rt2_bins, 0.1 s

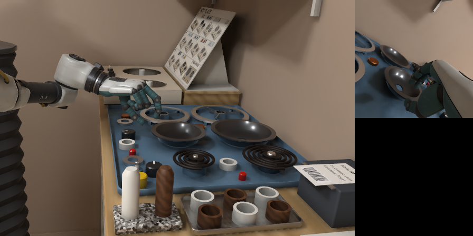R 271 -484 67, 26 -48 -84, 39 -74 54, 29, tips 15 25 124, 23 69 125, 6 69 125, -10 40 66, -22 39 59. Base. Camera -422 -1060 369, 78 54 -32, 59 -81 6

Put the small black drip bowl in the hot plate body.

0 129 127 126 128 128 128 178 128 128 128 128 128 128 128 128 128 128 128 128 128 128 128 128 128 128
